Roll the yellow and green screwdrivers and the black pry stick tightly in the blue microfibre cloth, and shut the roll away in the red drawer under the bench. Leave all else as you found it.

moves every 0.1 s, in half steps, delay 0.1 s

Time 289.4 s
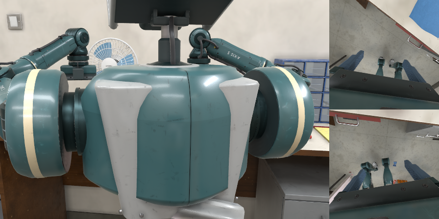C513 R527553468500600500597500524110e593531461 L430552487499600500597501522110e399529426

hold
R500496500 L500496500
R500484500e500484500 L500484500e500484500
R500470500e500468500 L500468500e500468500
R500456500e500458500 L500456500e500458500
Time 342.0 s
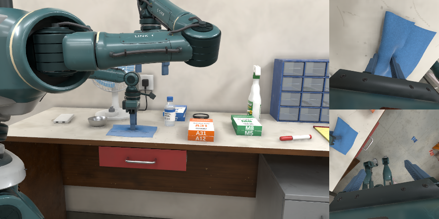C513 R490524475500600500574500433110e522503416 L466593552500600500497500400035e391526552

hold
hold
hold
hold
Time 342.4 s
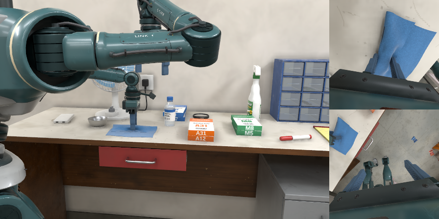C513 R490524475500600500574500433110e522503416 L466593552500600500497500400035e391526552

hold
hold
hold
hold
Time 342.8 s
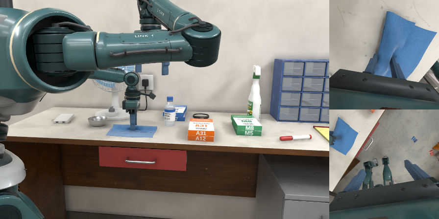C513 R490524475500600500574500433110e522503416 L466593552500600500497500400035e391526552

L500500500500500500522
hold
hold
hold
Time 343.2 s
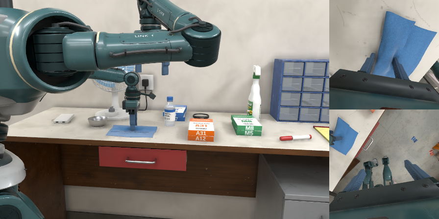C513 R490524475500600500574500433110e522503416 L466593552500600500497500400054e391526552

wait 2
L500502500
hold
L500504500
L500502500
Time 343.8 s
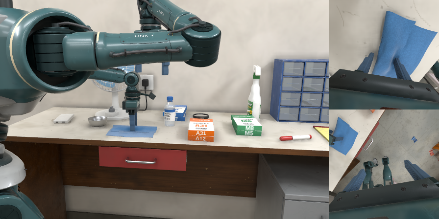C513 R490524475500600500574500433110e522503416 L466593552500600500497500400057e391526552

hold
hold
L500500500500500500497
hold
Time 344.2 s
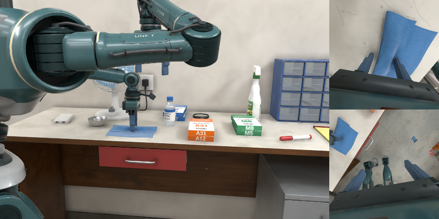C513 R490524475500600500574500433110e522503416 L466593552500600500497500400057e391526552

L500500500500500500497
hold
L500500500500500500497
hold
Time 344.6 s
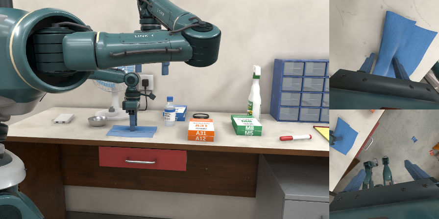C513 R490524475500600500574500433110e522503416 L466593552500600500497500400051e391526552

L500500500500500500497
hold
L500500500500500500497
hold
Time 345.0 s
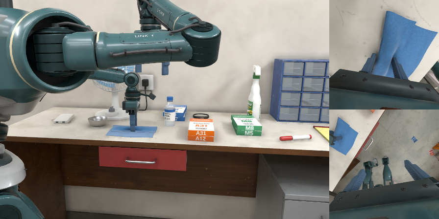C513 R490524475500600500574500433110e522503416 L466593552500600500497500400045e391526552

L500500502500500500497
hold
L500500500500500500497
hold
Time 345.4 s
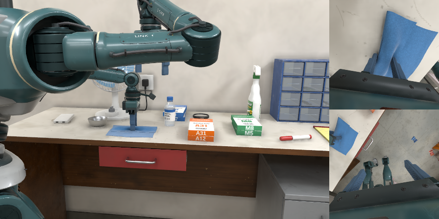C513 R490524475500600500574500433110e522503416 L466593552500600500497500400039e391526552

L500500500500500500497
hold
L500500500500500500497
hold
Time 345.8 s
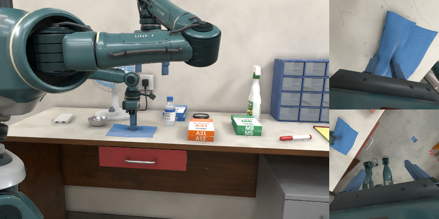C513 R490524475500600500574500433110e522503416 L466593552500600500497500400036e391526552

hold
hold
hold
hold
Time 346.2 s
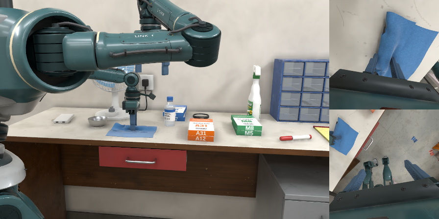C513 R490524475500600500574500433110e522503416 L466593552500600500497500400035e391526552

hold
hold
hold
hold
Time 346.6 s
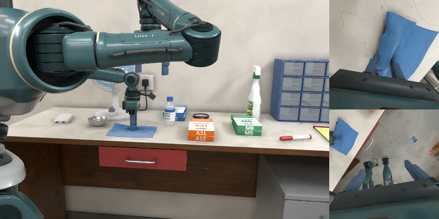C513 R490524475500600500574500433110e522503416 L466593552500600500497500400035e391526552

hold
hold
hold
hold
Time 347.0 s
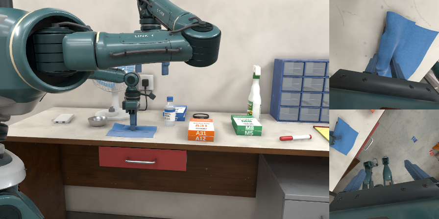C513 R490524475500600500574500433110e522503416 L466593552500600500497500400035e391526552

hold
hold
hold
hold
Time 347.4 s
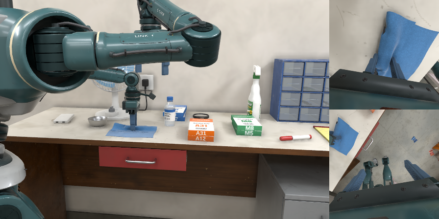C513 R490524475500600500574500433110e522503416 L466593552500600500497500400035e391526552

hold
hold
hold
hold
hold
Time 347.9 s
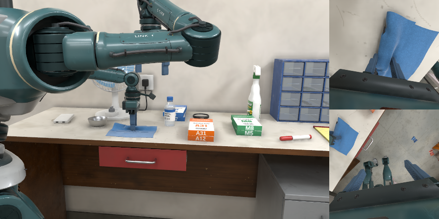C513 R490524475500600500574500433110e522503416 L466593552500600500497500400035e391526552

hold
hold
hold
hold
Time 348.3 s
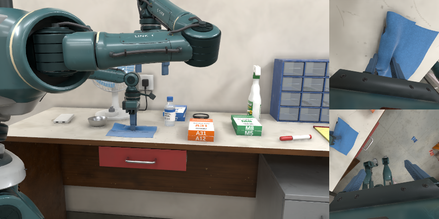C513 R490524475500600500574500433110e522503416 L466593552500600500497500400035e391526552

hold
hold
L500500500500500500511
hold
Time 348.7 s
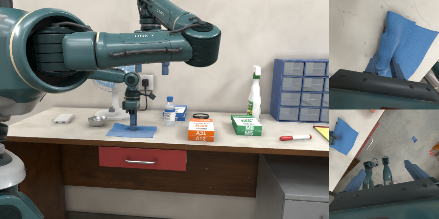C513 R490524475500600500574500433110e522503416 L466593552500600500497500400035e391526552

hold
hold
L500496500
L500486500
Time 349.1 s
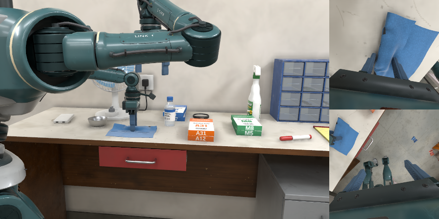C513 R490524475500600500574500433110e522503416 L466593552500600500497500400046e391526552

L500472500500500500512
L500462500
L500460500
L500464500
